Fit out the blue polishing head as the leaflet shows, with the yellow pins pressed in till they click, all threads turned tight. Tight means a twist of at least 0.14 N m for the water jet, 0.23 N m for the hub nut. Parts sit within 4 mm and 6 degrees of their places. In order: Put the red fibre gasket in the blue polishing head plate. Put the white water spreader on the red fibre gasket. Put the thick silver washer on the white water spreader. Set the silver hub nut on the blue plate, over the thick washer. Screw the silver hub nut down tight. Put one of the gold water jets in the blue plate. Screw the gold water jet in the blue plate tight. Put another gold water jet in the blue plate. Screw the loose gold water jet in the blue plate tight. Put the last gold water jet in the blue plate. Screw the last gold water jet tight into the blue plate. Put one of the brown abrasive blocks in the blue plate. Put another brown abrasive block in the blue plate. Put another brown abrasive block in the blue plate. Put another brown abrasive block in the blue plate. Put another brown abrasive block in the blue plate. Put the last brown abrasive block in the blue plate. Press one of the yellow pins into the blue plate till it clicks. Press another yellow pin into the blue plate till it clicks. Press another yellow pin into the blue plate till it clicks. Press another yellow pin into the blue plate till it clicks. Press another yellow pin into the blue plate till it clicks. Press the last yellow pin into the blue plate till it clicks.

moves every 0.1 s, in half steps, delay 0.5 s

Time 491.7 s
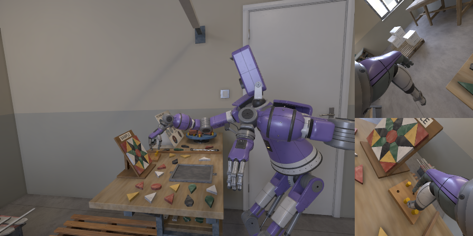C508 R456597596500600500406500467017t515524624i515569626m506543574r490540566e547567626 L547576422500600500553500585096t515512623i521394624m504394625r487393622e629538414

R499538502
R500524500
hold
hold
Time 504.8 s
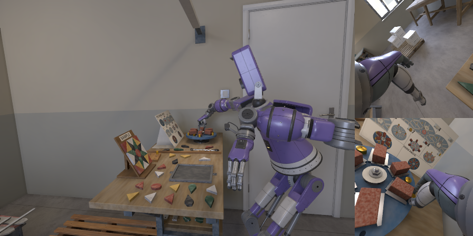C508 R551594729500600500402500520004t515532624i516558625m506544566r490541557e613534665 L547576422500600500553500585096t515512623i521394624m504394625r487393622e629538414

hold
R500522500
hold
R500524500
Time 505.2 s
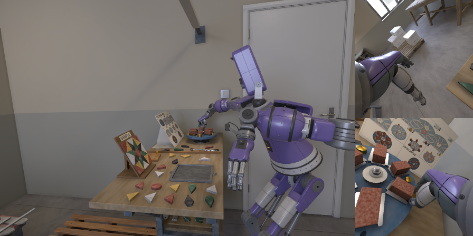C508 R551595728499600501402499521003t515533624i516558625m506545563r490542556e614534665 L547576422500600500553500585096t515512623i521394624m504394625r487393622e629538414

hold
hold
hold
R500510500t502510497i502490497
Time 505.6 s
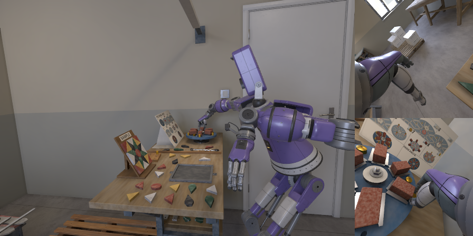C508 R551595728499600501402499521003t514533624i516558625m506545563r490543556e614534665 L547577422500600500553500585096t515512623i521394624m504394625r487393622e629538414

R500498500t500501500i500500501
R500498500t500499500i500501500
Rt500499500i500501499
R500500500t500498500i500501499
R500496500t500498500i500502500
R500480500t500494500i499508500m500499504r500498504
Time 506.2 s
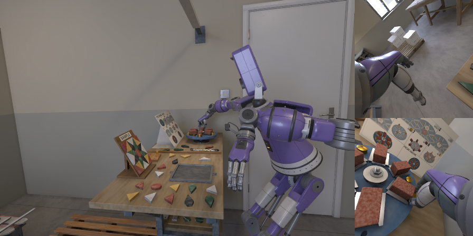C508 R551595728500600500402500520004t514533624i516559626m506545563r490543556e614534665 L547576422500600500553500585096t515512623i521394624m504394625r487393622e629538414

R500464500t501495500i499507500r500499505
R500454500m500499508r500499505
R500448500r500499505
R500456500499500502500m500501504r500499505
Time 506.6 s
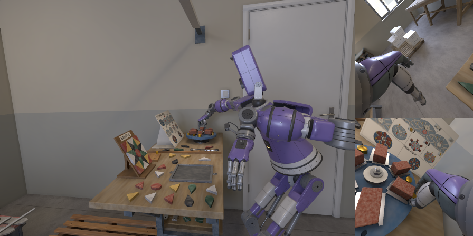C508 R551594728500600500402500520008t514530624i516561625m506545563r490543556e614533665 L547576422500600500553500585096t515512623i521394624m504394625r487393622e629538414

R500470500m500500502r500499504
R500484500m500500502
Rm500500502
hold
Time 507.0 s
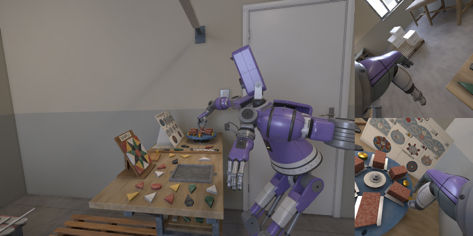C508 R551585728500600500402500520015t515526624i515568625m507543571r490541562e615530665 L547576422500600500553500585096t515512623i521394624m504394625r487393622e629538414

hold
B501502500
B503507500
B505513500
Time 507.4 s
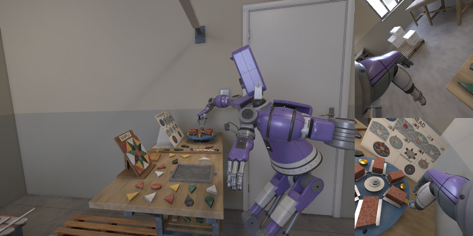C508 R551581728500600500402500520016t515525624i515569625m507543573r490540566e615529665 L547576422500600500553500585096t515512623i521394624m504394625r487393622e629538414

B508520500
B511526500
B512531500
B513534500
B514536500
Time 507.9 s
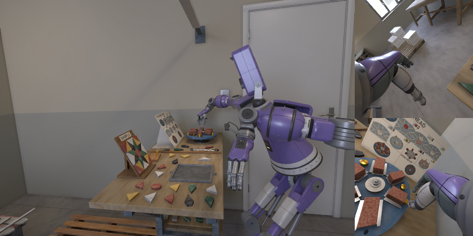C508 R551581726499600500402500520016t515525624i515569625m507544574r490540566e614529662 L546576420500600500553500585096t515512623i521394624m504394625r487393622e628538411

B514534500
B513532500
B512529501
B510524501
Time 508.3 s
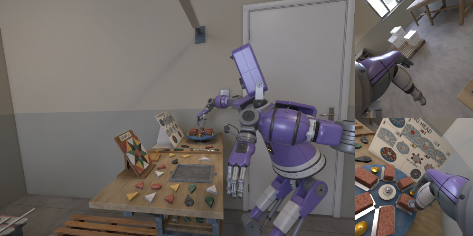C508 R548581713499600500402500520016t515525624i515569625m507544574r490540566e611529649 L543576407500600500553500585096t515512623i521394624m504394625r487393622e625538398

B507518500
B504511500
hold
hold
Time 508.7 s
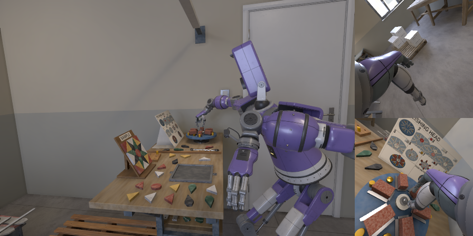C508 R544581698500600500402500520016t515525624i515569625m507544574r490540566e608529634 L539576392500600500553500585096t515512623i521394624m504394625r487393622e622538383

hold
hold
hold
R479500478500502500500t500499500i500501500
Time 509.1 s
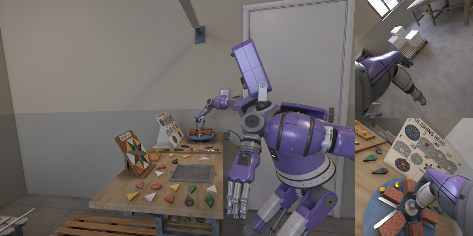C508 R542581692500600500402500520016t515525624i515569625m507544574r490540566e606529629 L538577386500600500552500585096t515512623i521394624m504394625r487393622e621538378

R456500454
R435500430500504500500
R421500415501506498500
R409502404500506500500
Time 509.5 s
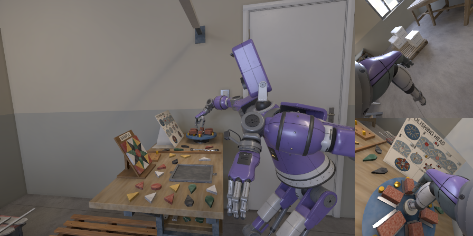C508 R542581693500600500402500520016t515525624i515569625m507544574r490540566e606529629 L538576387500600500552500585096t515512623i521394624m504394625r487393622e621538378

R409504404500506500500
R410508405499506502500
R409510407499506502500
R409514404499506502500
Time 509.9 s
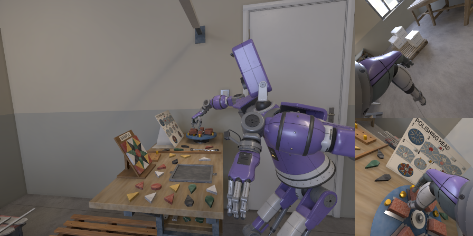C508 R530581679500600500403500523017t515525624i515569625m507544574r490540566e609524628 L539576387500600500552500585096t515512623i521394624m504394625r487393622e621538378

R410516405499508502500
R409518404499508502500
R408520406500506500500
R409522407500506500500
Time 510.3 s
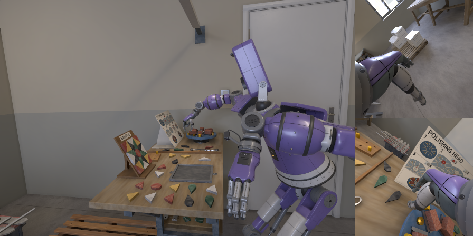C508 R511583659500600500404500527017t515525624i515570625m507544574r490540566e602519627 L539576387500600500552500585096t515512623i521394624m504394625r487393622e621538378

R412522409499506502500
R413520412500508503500
R409520407502508501500e396622449
R408520406502506501500
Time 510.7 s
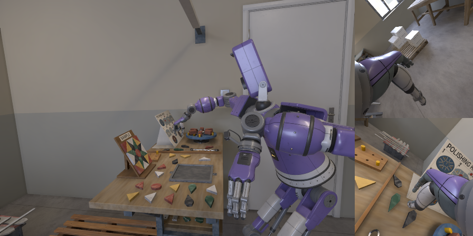C508 R492586639501600500405500531017t515525624i515570625m507544574r490540566e589527628 L538576387500600500552500585096t515512623i521394624m504394625r487393622e621538378

R409518404502504501500
R410522402500506500500
R412520406502506501500
R419518416502504501500
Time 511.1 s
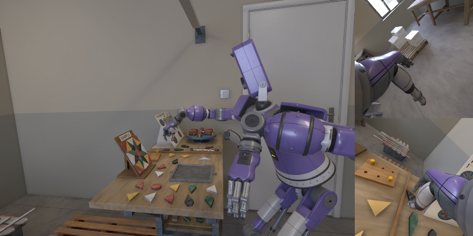C508 R474591620500600500407500537017t515525624i515570625m507544574r490540566e570554622 L538576387500600500552500585096t515512623i521394624m504394625r487393622e621538378

R428518422502504501500
R447514443502504501500
R462510461
R481504482
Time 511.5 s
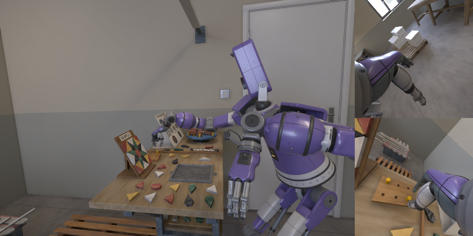C508 R455595600500600500409500541017t515524624i515570625m507544574r490540566e550564606 L538576387500600500552500585096t515512623i521394624m504394625r487393622e621538378

hold
R500500500
hold
R500504500
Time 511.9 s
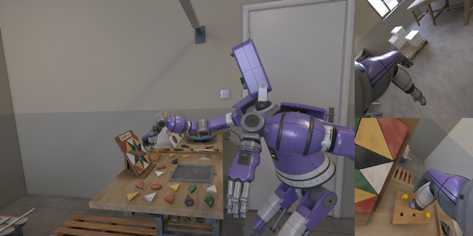C508 R443598587500600500410500543017t515524624i515570625m507544574r490540566e538565591 L538576387500600500552500585096t515512623i521394624m504394625r487393622e621538378

R500520503
R499536504
R499542504
R499538502
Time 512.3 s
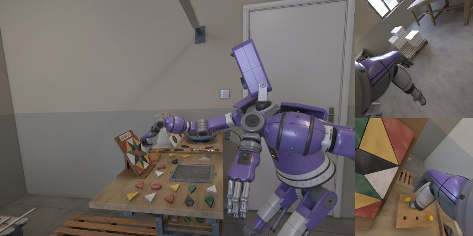C508 R443598586500600500410500543017t515524624i515570625m507544574r490540566e538565591 L538576387500600500552500585096t515512623i521394624m504394625r487393622e621538378

R500522500
hold
hold
hold
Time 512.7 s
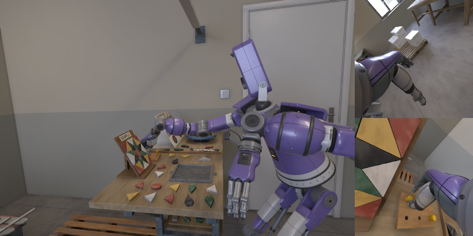C508 R443604587500600500410500543017t515524624i515570625m507544574r490540566e538567590 L538576387500600500552500585096t515512623i521394624m504394625r487393622e621538378

Rt500504500i500495500
hold
Rt500504500i500495500
Rt500504500i500495500
Ri500495500
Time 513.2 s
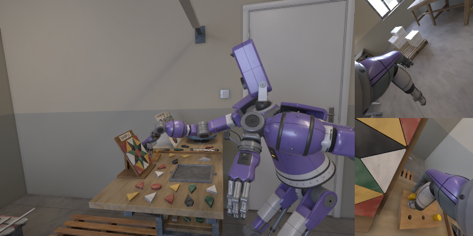C508 R443607587500600500410500543017t515524624i515570625m507544574r490540566e539568590 L538576387500600500552500585096t515512623i521394624m504394625r487393622e621538378

Rt500503500i501494500
Rt500503500i501494500
Rt500499500i500497500
Rt501506498i501493497r500500499
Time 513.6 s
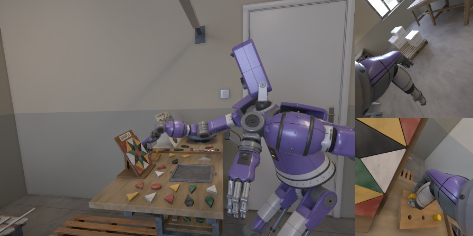C508 R443607587500600500410500543009t515529624i515564626m507544574r490540566e539568590 L538576387500600500552500585096t515512623i521394624m504394625r487393622e621538378

R500502500t501513496i502488495m500500497r500500497
Rt502518494i503485493
Rm500500497r500500497
Ri502485495m500500497r500500497
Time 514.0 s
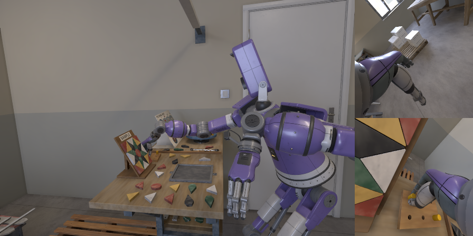C508 R443606587500600500410500543006t515530624i516559626m507544574r490540566e539568590 L538576387500600500552500585096t515512623i521394624m504394625r487393622e621538378

Rm500500497r500500497
Rm500500497r500500497
hold
Ri503484493m500500497r500501497
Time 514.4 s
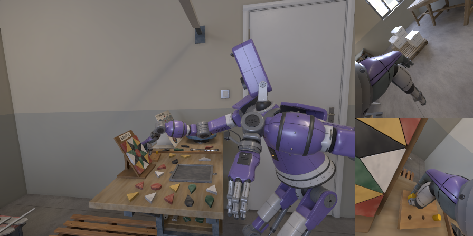C508 R443607587500600500410500543003t515532624i516557625m507544571r490540563e539568590 L538576387500600500552500585096t515512623i521394624m504394625r487393622e621538378

R500498500
R500494500m500500497
R500486500498500499500t501516495i503485494r499501499
R500480500
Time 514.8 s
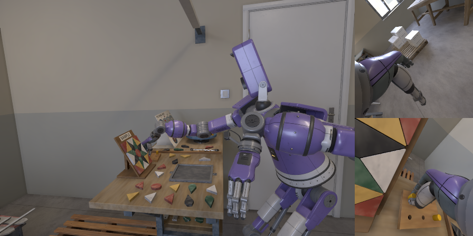C508 R443607587500600500410500543003t515533624i516558626m507544567r490540559e539568590 L538576387500600500552500585096t515512623i521394624m504394625r487393622e621538378

R502466501500502500500m500501499r500501499
R506446502e498476513
R530436502500504500500
R567438503500508500500
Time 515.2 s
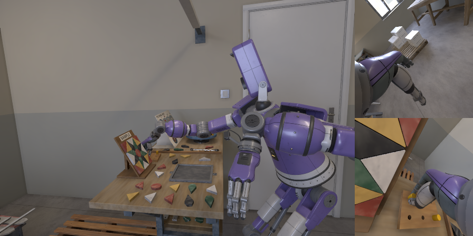C508 R443605587500600500410500543003t515532624i516558625m507544564r490542557e539568590 L538576387500600500552500585096t515512623i521394624m504394625r487393622e621538378

R600446504498512499500
R619452505498516499500
R621458505500516497500
R623458506500516497500e566480563
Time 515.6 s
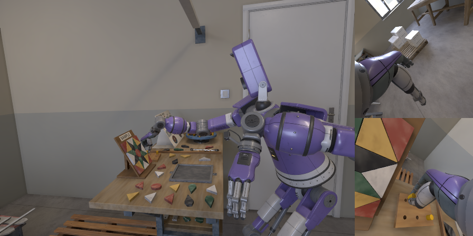C508 R445595587500600500410500544004t515533624i517558625m507545563r490543556e539564593 L538576387500600500552500585096t515512623i521394624m504394625r487393622e621538378

R623458506500516497500e567468562
R626458505500516497500
R619460505500516497500
R609462508500514497500t503516495r500501500e570432550
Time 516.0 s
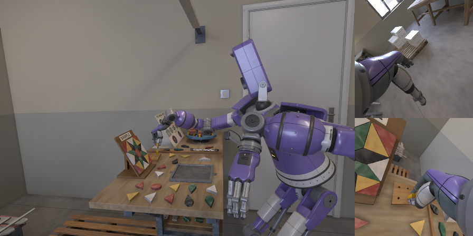C508 R468585588499600500415499553004t515533624i517558625m507545563r490543556e552564608 L538576387500600500552500585096t515512623i521394624m504394625r487393622e621538378

R586472517500512497500e570420542
R559484527e569422534
R529494525
hold
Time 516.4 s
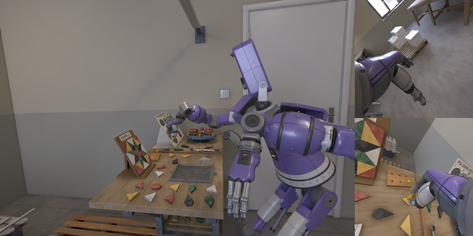C508 R493576589499600500422499562004t515533624i517558625m507545563r490543556e566557620 L538576387500600500552500585096t515512623i521394624m504394625r487393622e621539378

R500498503
hold
hold
hold
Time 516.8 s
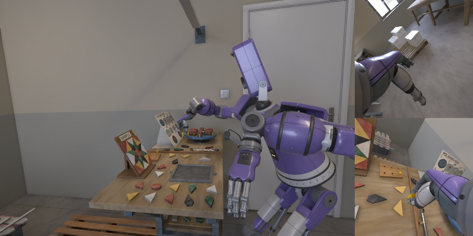C508 R506572594500600500425500566004t516533624i517558625m507545563r490544556e579542627 L539577387500600500552500585096t515512623i521394624m504394625r487393622e621539378

B500499500
B499497500
B497493500
B495488500
B493483499
B492477499
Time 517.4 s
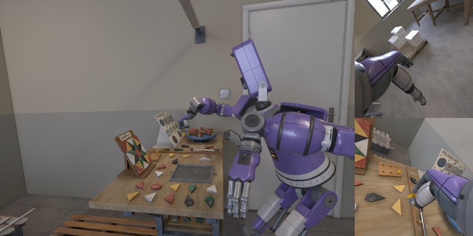C508 R506572594500600500425500566004t516533624i517558625m507545563r490544556e580541627 L538576387500600500552500585096t515512623i521394624m504394625r487393622e621538378

B490473499
B489470500
B487467500
B487464499
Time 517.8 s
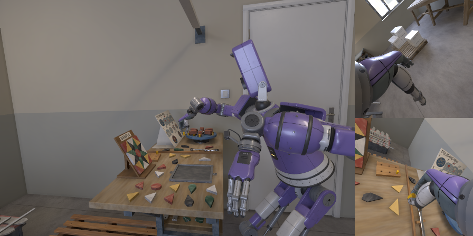C508 R507572599500600500425500566004t516533624i517558625m507545563r490544556e581541632 L539577391500600500553500585096t515512623i521394624m504394625r487393622e622538383

B486463499
B486462499
B486463499
B485462499
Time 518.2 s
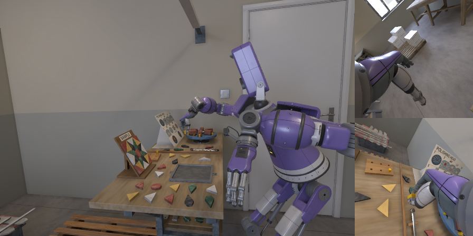C508 R510572612500600500425500566004t516533624i517558625m507545563r490544556e584541645 L542577404500600500553500585096t515512623i521394624m504394625r487393622e624538396

B486463499
B487465499
B488467499
B489471500
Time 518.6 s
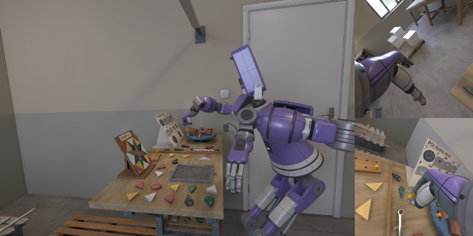C508 R514572629500600500425500567004t516533624i517558625m507545563r490544556e588541661 L545576421500600500553500585096t515512623i521394624m504394625r487393622e627538412

B490475500
B492479500
B494483499
B496488499
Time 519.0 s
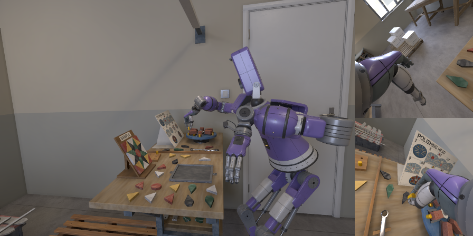C508 R518572645500600500426500567004t516533624i517558625m507545563r490544556e592541677 L548576437500600500553500585096t515512623i521394624m504394625r487393622e631538428

B497494500
hold
hold
hold
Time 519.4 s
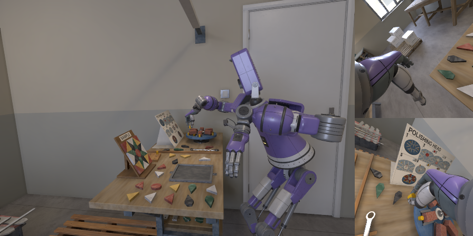C508 R520572655500600500426500567004t516533624i517558625m507545563r490544556e594541687 L551576447500600500553500585096t515512623i521394624m504394625r487393622e633538438

hold
hold
hold
hold
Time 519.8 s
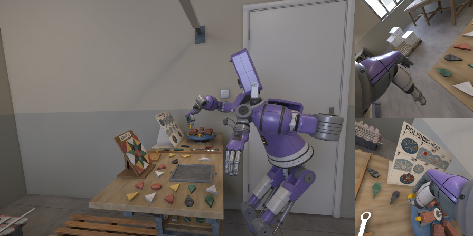C508 R521572656500600500426500567004t516533624i517558625m507545563r490544556e595541689 L551576448500600500553500585096t515512623i521394624m504394625r487393622e633538439

R517502517500504500500
R540504538500510500500
R563504557500516500500e604366498
R577504571499520502500e614376480
R586504580499522502500e614408470
